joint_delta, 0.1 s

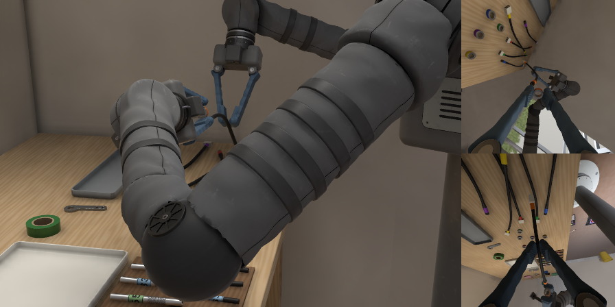R joints 58 26 -46 81 -137 123 72, 563 -89 937, -18 49 -85, -94 -35 0, 6. L joints 24 53 -34 119 115 -43 75, 496 88 1002, 33 -91 -24, 40 -10 91, 20. Camera -199 946 1295, 56 -76 -32, -81 -59 -1

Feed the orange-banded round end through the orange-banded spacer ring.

R493490513470529492463494 L500500500500500500500480
